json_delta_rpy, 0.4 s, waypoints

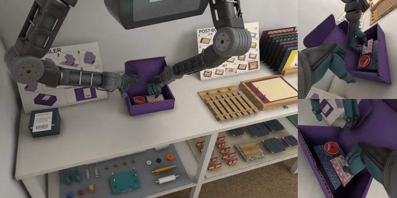R 126 -90 42, 0 0 -100, 95 30 0, 20, tips 15 31 122, 21 67 125, 4 65 124, -12 62 122. L 153 37 104, 32 -16 -93, -35 90 -27, 84, tips 15 2 124, 22 -97 125, 4 -97 125, -12 -93 122. Base. Camera -752 426 908, 66 -36 -66, -46 -89 3

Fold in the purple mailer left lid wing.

{"right": {"position": {"x": -1.7, "y": -0.1, "z": -7.3}, "rotation": {"roll": 0.0, "pitch": -0.4, "yaw": 0.2}, "grip": 0.18, "thumb": {"thumb_x": 0.0, "thumb_y": 0.9, "thumb_z": 1.1}, "index": {"index_x": 0.0, "index_y": -3.2, "index_z": 0.1}, "ring": {"ring_x": 0.0, "ring_y": 0.2, "ring_z": 0.1}}, "left": {"position": {"x": 13.3, "y": -17.2, "z": -2.1}, "rotation": {"roll": 1.3, "pitch": -3.3, "yaw": 5.0}, "grip": 0.87, "thumb": {"thumb_x": -0.1, "thumb_y": 0.6, "thumb_z": 0.1}, "index": {"index_x": -1.0, "index_y": 1.3, "index_z": -0.1}, "middle": {"middle_x": 0.0, "middle_y": 0.1, "middle_z": 0.0}, "ring": {"ring_x": -1.1, "ring_y": -6.3, "ring_z": -0.8}}}
